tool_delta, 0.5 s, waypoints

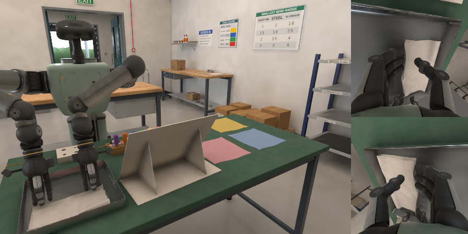R -463 493 628, 21 92 -33, -47 39 79, 22, tips 0 -20 145, 23 19 146, 0 19 147, -23 19 146. L -319 496 714, 20 92 -34, 46 -39 -80, 21, tips 0 20 145, 23 -19 147, 0 -19 146, -23 -19 147. Base. Camera 537, 0 30 95, 100 0 0

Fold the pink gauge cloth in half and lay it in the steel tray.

R500522480494500500510t500495500i500505500m500506500r500505500 L501478480506500500510t500505500i500495500m500495500r500495500 B500500500
